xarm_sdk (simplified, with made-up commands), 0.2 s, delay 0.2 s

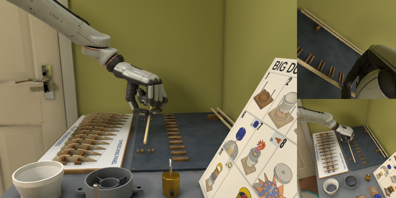R 667 212 60, 10 -10 -99, 94 -30 13, 0, tips 24 55 155, 26 76 157, 10 63 94, -15 59 84, -31 58 76. Base. Camera 535 -631 288, 15 97 -19, 99 -16 -3
arm.set_servo_cartesian([666.6, 211.9, 60.5, 172.5, 3.9, 71.8])
arm.set_gripper_position(0)
arm.move_thumb(24.3, 55.0, 155.1)
arm.move_index(26.3, 76.4, 156.8)
arm.move_middle(9.5, 62.6, 94.2)
arm.move_ring(-14.5, 59.3, 83.5)
arm.move_little(-31.1, 57.7, 76.3)
base.move(0.0, 0.0, 0.0)

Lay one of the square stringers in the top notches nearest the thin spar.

arm.set_servo_cartesian([567.9, 229.3, 58.6, 177.4, 2.8, 69.9])
arm.move_thumb(24.7, 58.1, 153.2)
arm.move_index(27.3, 73.3, 155.7)
arm.move_middle(9.4, 62.1, 94.5)
arm.move_ring(-14.8, 59.7, 83.2)
arm.move_little(-30.1, 57.6, 77.1)
